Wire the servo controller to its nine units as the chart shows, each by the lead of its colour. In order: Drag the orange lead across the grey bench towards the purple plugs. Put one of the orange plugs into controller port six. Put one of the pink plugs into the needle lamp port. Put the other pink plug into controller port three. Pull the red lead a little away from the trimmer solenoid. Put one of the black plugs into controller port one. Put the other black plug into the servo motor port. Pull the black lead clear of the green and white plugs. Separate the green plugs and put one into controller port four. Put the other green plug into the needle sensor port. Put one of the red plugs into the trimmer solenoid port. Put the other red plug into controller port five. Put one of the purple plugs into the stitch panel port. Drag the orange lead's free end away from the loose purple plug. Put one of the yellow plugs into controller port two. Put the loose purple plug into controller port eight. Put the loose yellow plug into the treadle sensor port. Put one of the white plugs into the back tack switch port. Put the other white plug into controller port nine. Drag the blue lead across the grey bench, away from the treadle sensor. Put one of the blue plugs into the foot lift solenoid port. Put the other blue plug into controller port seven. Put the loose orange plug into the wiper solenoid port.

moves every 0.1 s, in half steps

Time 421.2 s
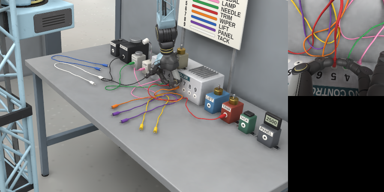C527 R538707695512599511434500575006t500481658i530626656m500510660r470626655e513536636

hold
R503500505t500510495m500483489
R500498500t500503499m500494497
R499498499t500499500m500501500
R496500499
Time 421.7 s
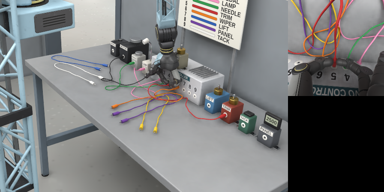C527 R538706695512599511434500575007t500481658i530626656m500511660r470626655e513535637

R497504497501500496500t500499500m500501500e489494515
R497506497503502494500t500499500m500501500e478492534
R496504496504502496500t500496500m500503500e470486543
R496502496504502496500e468488544
R495502493504502496500t500496500e468488541
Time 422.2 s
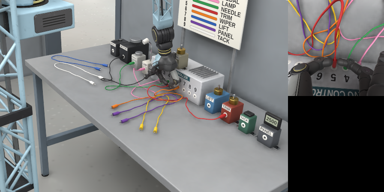C527 R537707694516598513435500576012t500478658i530626656m500514660r470626655e507533644

R487510491501502499500e456490555
R475522483500502503500t500497500e436502580
R475524483500502500500t500498500e415506598
R487514488501502496500e405512600
R500498497504502493500t500501501i500499501m500503500r500499501e396512598
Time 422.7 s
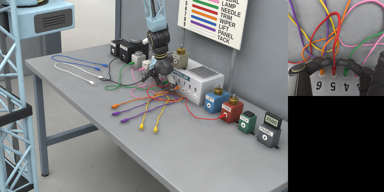C527 R533710691517598515437499577015t500476657i530626656m500514660r470626655e491532664

R515482508505502491500t500503501m500504500e394514591
R516480512505502491500t500505501m500504500e424510561
Rt500505501i500499501r500499501e466504526
Rm500500501
Rt500501500m500499500
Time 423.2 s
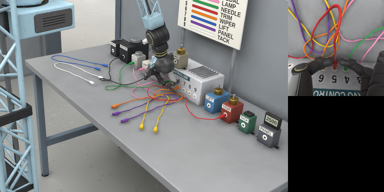C527 R535707692521596517438500578014t500481658i530625657m500518660r470625656e477534675

hold
R500500503
hold
R501500499t500502500m500498500
R501504499t500505500m500495500
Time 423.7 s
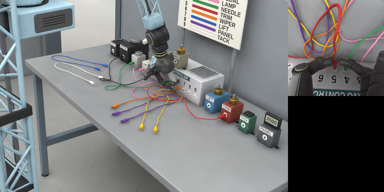C527 R535708692522596517438500578013t500481658i530625657m500517660r470625657e477534676

R504506498
Rt500505499m500495500
R504502501t500504500m500495500
R504500504t500504500m500495500
R506500505t500499500m500494500
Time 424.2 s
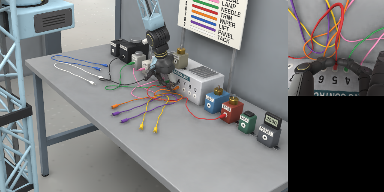C527 R536708692521596517438500578003t500486659i530625657m500512661r470625657e477534675

R509500505t500504497i500499501m500492495r500498502e508500494
R512500508500500500500t500510493i500496504m500483489r500493506e508500494
R513502509t500516490i500492507m500476483e515502489
R515502511t500516490i500491508m500476483r500493506
Ri500492507r500492506
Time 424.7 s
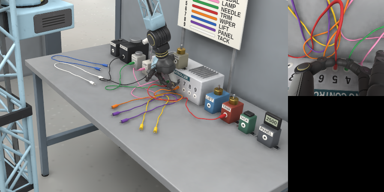C527 R536708692521596517437500578000t500487657i530618663m500511660r470619662e479534674

Ri500491506r500492506
Ri500493505r500492506
Ri500495503r500492505
R509500511r500492505
R508502512
